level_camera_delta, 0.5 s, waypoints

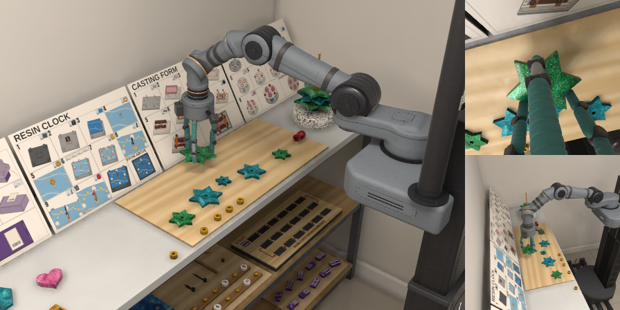R -102 993 1647, -2 100 1, 19 -1 98, 74. Base. Camera 1075, 0 52 85, 100 -1 0

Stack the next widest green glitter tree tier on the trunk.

R610380597499514499494 B500500500
